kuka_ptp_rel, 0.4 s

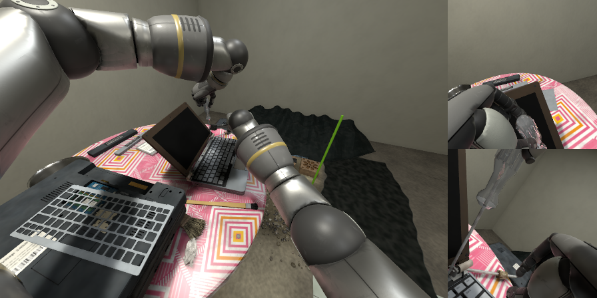R joints 114 -19 -45 47 9 -45 34, 916 237 67, 32 28 -90, 85 34 41, 7, tips 13 25 105, 13 53 106, 6 37 62, -8 34 55, -18 33 50. L joints -13 146 63 80 73 -102 152, 858 303 185, 38 12 -92, 28 -96 -1, 7, tips 12 -26 104, 17 -52 106, 5 -38 52, -9 -36 47, -18 -35 43. Torso joints 6. Camera 412 35 387, 72 32 -61, 40 -91 0

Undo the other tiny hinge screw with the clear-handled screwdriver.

R: PTP_REL {A1 -0.07, A2 0.07, A3 0.01, A4 0.15, A5 0.01, A6 -0.05, A7 -0.01}
R: GRIP(7.0)
L: PTP_REL {A1 2.83, A2 -5.89, A3 -1.33, A4 9.47, A5 -5.76, A6 8.71, A7 -9.55}
L: GRIP(0.0)
